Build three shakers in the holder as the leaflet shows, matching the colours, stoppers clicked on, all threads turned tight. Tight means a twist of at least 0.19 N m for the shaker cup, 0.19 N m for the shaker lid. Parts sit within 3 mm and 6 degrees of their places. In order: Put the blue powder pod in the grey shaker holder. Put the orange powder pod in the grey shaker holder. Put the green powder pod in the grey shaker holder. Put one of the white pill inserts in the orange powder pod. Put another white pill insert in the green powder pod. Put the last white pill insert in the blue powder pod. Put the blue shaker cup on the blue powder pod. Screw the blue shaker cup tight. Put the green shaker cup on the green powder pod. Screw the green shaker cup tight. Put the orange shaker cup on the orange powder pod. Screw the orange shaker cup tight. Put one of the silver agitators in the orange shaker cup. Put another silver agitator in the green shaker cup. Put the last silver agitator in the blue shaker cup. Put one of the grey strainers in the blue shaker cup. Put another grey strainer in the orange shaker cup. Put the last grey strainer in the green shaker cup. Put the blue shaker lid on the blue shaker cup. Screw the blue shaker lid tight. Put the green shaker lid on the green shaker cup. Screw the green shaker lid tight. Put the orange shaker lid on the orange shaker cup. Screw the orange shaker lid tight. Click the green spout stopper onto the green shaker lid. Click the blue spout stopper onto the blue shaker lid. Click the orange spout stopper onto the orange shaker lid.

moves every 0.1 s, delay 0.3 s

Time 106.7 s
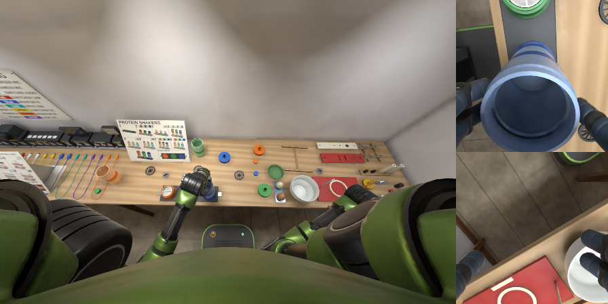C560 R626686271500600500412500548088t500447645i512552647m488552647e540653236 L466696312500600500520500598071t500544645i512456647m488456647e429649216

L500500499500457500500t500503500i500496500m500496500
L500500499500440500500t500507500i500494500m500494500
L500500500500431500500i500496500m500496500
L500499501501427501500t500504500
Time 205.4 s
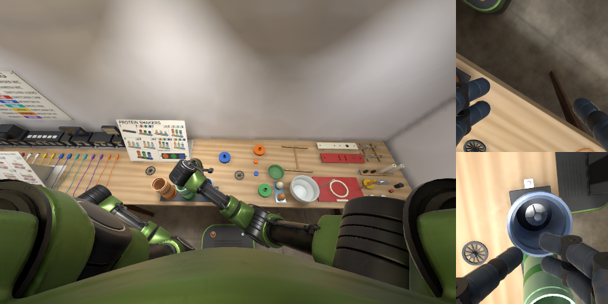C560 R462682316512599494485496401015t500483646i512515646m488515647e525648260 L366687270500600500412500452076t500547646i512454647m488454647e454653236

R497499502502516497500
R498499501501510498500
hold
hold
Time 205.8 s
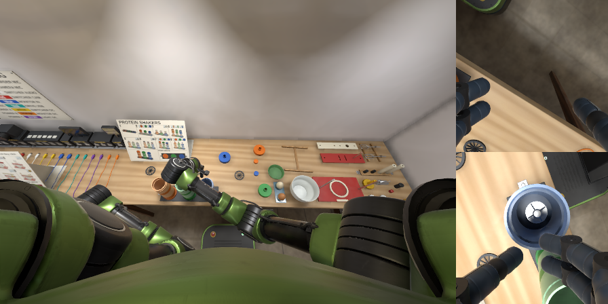C560 R461682317515599493464499407015t500483646i512515646m488515647e519645263 L367687270500600500412500452076t500547646i512454647m488454647e454653236

hold
hold
R502500489499500504500t500492499i500508500m500508500
R503500479498499509500t500484499i500517500m500517500
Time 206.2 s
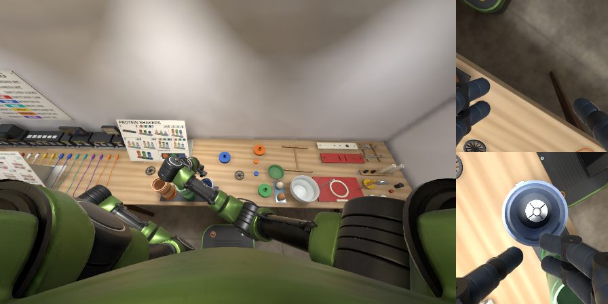C560 R460682317516598492458500409015t500483646i512515646m488515647e517645263 L367687270500600500412500452076t500547646i512454647m488454647e454653236

R504501465496499515500t500477500i500524500m500524500
R505501456494498519500t500476500i500525500m500525500
R506501453494498521500
R505503456494498520500
R504512468495499514500
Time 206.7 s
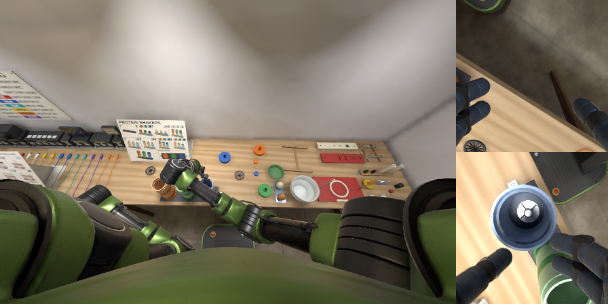C560 R461682309504599489460492409058t500462646i512536647m488537647e525648258 L367687270500600500412500452076t500547646i512454647m488454647e454653236

R502522482t500499500m500501500
R501535492
R501543497
R501545498
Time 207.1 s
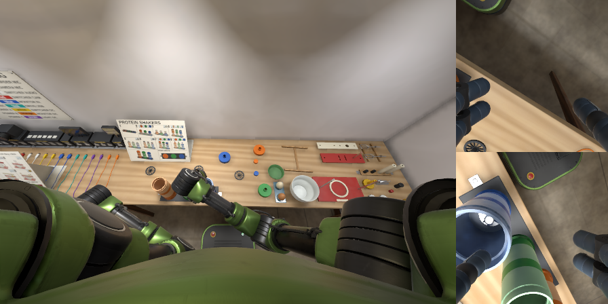C560 R461685298487598484464480409076t500453645i512546647m488546647e535652253 L366687271500600500412500452076t500547646i512454647m488454647e453653236

R502541498
R502535497
R502531496
R502526496
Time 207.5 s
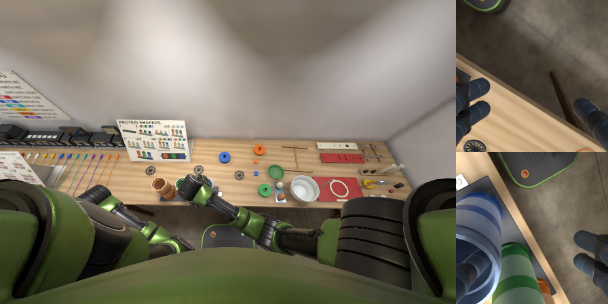C560 R461697297487598483464479409076t500453645i512546647m488546647e538652251 L366687270500600500412500452076t500547646i512454647m488454647e454653236

R502521498
R503513501
R503507505
hold
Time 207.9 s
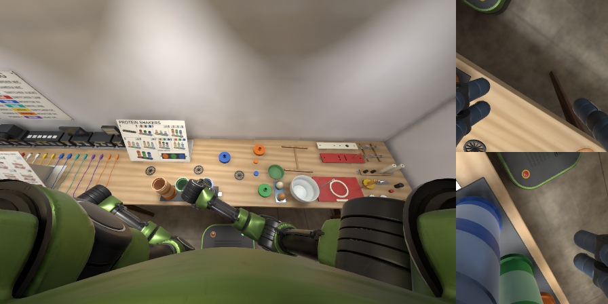C560 R461708297487598483464479409076t500453645i512546647m488546647e539653250 L366687270500600500412500452076t500547646i512454647m488454647e453653236

R503499503
R501494500
R501488498
R500480497
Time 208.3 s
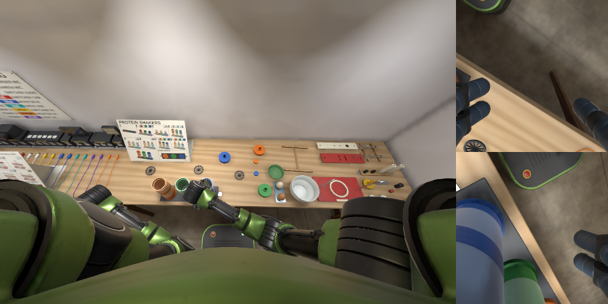C560 R462710298486598483464479409076t500453645i512546647m488546647e539653250 L366687270500600500412500452076t500547646i512454647m488454647e453653236

R499474498
R499468498
R499465498
R500460498
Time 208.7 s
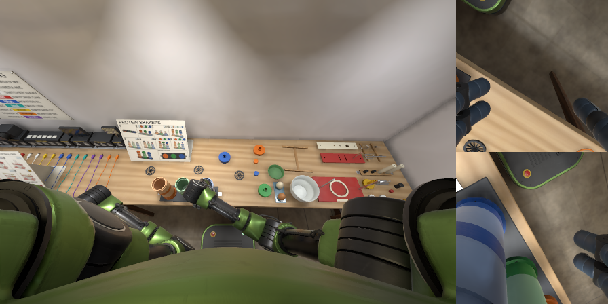C560 R461705298486598483464479409076t500453645i512546647m488546647e539652250 L366687270500600500412500452076t500547646i512454647m488454647e453653236

R500456499
R500458499
R500465500
R500476505501500497500
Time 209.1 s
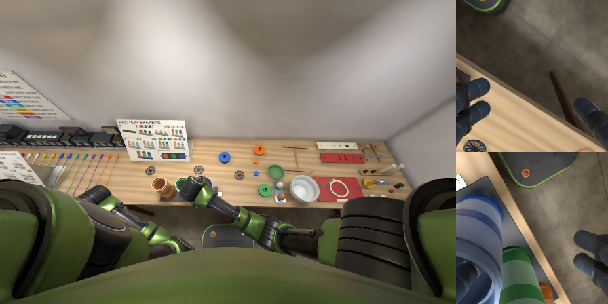C560 R461695297486598483464479409076t500453645i512546647m488546647e537652251 L366687270500600500412500452076t500547646i512454647m488454647e453653236

R500486513502500494500
R499492523504499489500
R498495531505499485500
R498495536506499483500
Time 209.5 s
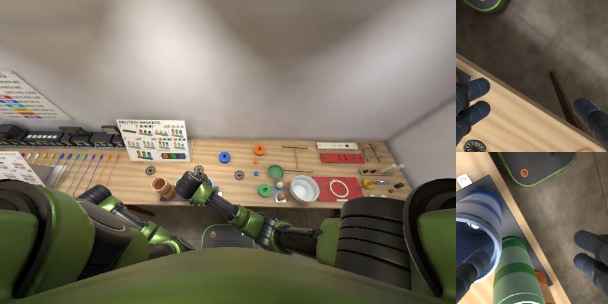C560 R461684298487598484464480409076t500453645i512546647m488546647e534651253 L366687270500600500412500452076t500547646i512454647m488454647e453653236

R498495538506499482500
R498496533506499484500
R499496526505499487500
R500497515
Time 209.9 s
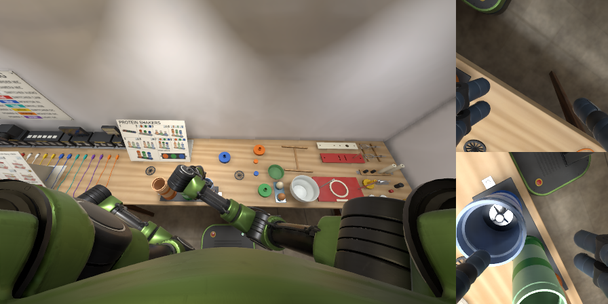C560 R460683309505599489462492408076t500453645i512546647m488546647e524648259 L366687270500600500412500452076t500547646i512454647m488454647e454653236

R501498507
hold
hold
hold
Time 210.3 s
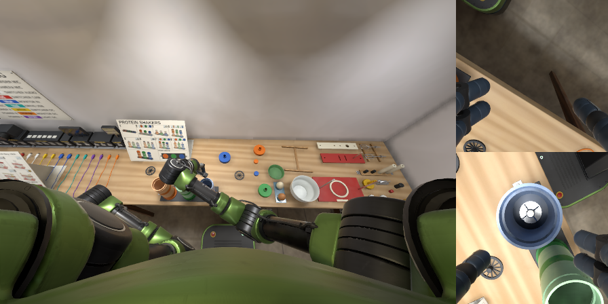C560 R460682316516599493462499407076t500453645i512546647m488546647e519645262 L367687270500600500412500452076t500547646i512454647m488454647e454653236

hold
R507490503t500508500i500492500m500492500
R516481507501500501500t500512500i500488500m500488500
R533482516501500503500t500512500i500488500m500488500
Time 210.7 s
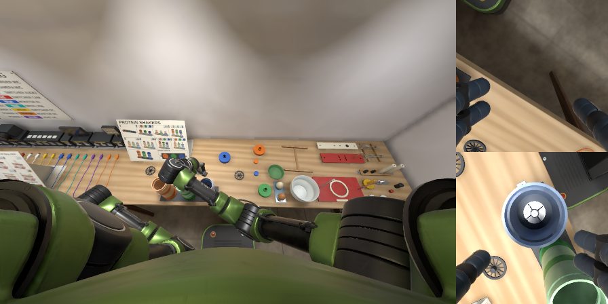C560 R460682317516598494462500407076t500453645i512546647m488546647e518645262 L367687270500600500412500452076t500547646i512454647m488454647e454653236

R549490523502500504500t500512500i500488500m500488500
R560502528502499505500t500512500i500488500m500488500
R565511530502499505500t500512500i500488500m500488500
R565518531502499505500t500502500i500499500m500498500
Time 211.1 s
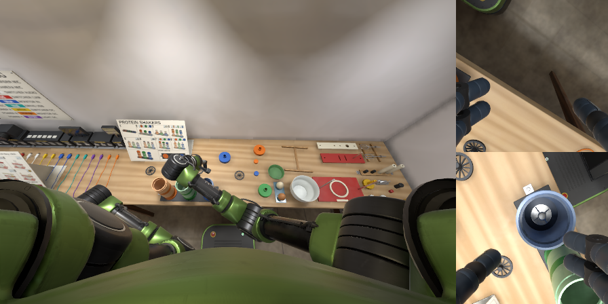C560 R470678322513599495463500407047t500467646i512532647m488532647e523647262 L367687270500600500412500452076t500547646i512454647m488454647e454653236

R564523530502499505500t500505499i500496499m500496499
R562528530503499505500t500501500i500498500m500499500
R560532528503499505500t500505499i500496499m500496499
R557539527503499505500t500504499i500497499m500496499
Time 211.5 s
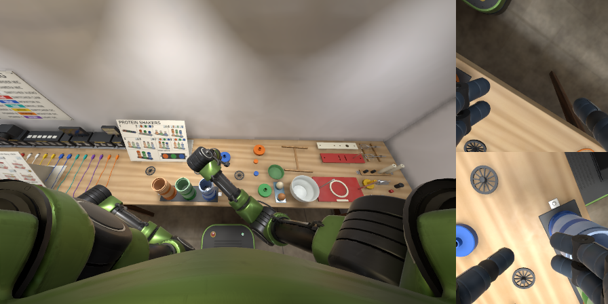C560 R487682331508600496464499407034t500474645i512526647m488525647e535651259 L366687270500600500412500452076t500547646i512454647m488454647e453653236

R553545524t500500501i500500501m500499500
R545553521502500504500t500502500i500498500m500498500
R537558517502500503500t500500501i500498501m500499501
R525557511t500502499i500498499m500499500
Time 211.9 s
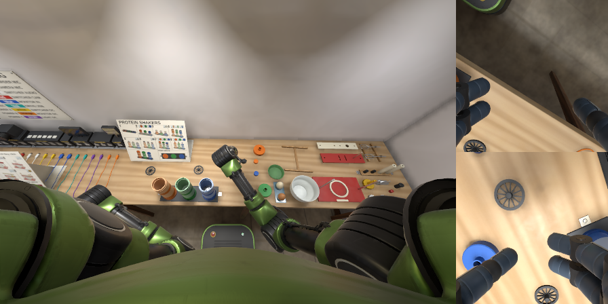C560 R504693340503600498465499406026t500479645i512522646m488521646e544653254 L366687270500600500412500452076t500547646i512454647m488454647e453653236

R516551506t500504499i500497500m500497500
R507535502t500500501i500499500m500499500
Rt500499500
hold
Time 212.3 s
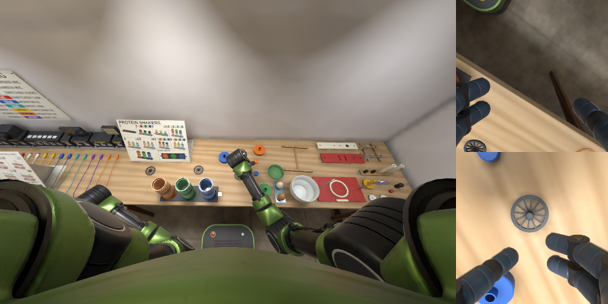C560 R514712345500600499465499406022t500481645i512520646m488520646e547653252 L366687270500600500412500452076t500547646i512454647m488454647e453653236

R501502499t500499500
hold
hold
R503512498501500501500
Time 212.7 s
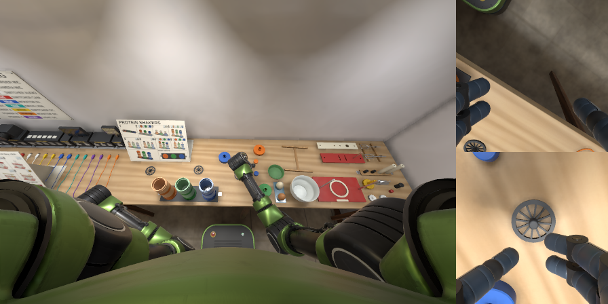C560 R514716345500600500465500406023t500479645i512520646m488519646e547653252 L366687270500600500412500452076t500547646i512454647m488454647e453653236

R504525498
R505538497
R504544498
R502541498
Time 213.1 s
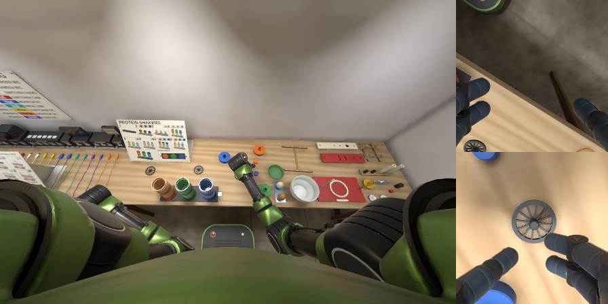C560 R515720345500600500465500406024t500479645i512520646m488519646e548653252 L366687270500600500412500452076t500547646i512454647m488454647e453653236

R501534498
R501522499
hold
hold
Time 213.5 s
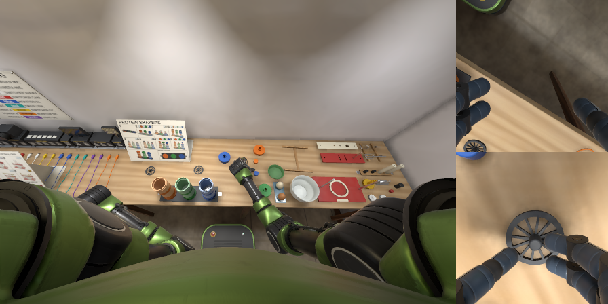C560 R516731344500600500465500406024t500479645i512520646m488519646e547653253 L366687270500600500412500452076t500547646i512454647m488454647e453653236

R501501499
hold
Rt500504500i500496500m500496500
Rt500505500
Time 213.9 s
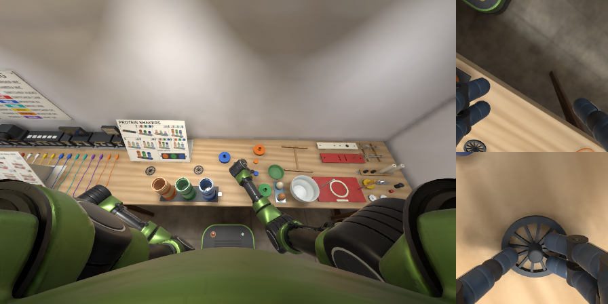C560 R516734344500600500465500406023t500479645i512520646m488519646e547653254 L366687270500600500412500452076t500547646i512454647m488454647e453653236

Rt500505500i500495500m500495500
Rt500505500i500495500m500495500
Rt500505500i500495500m500496500
Rt500505500i500495500m500495500
Rt500505500i500495500m500495500
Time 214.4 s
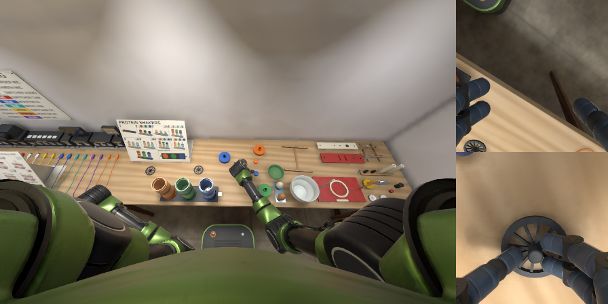C560 R516734345500600500465500406013t500484645i512515646m488515646e547653254 L366687270500600500412500452076t500547646i512454647m488454647e453653236

Rt500505500i500495500m500495500
Rt500501500i500499500m500499500
Rt500505497i500497498m500497498
Rt500508496i500494497m500494497
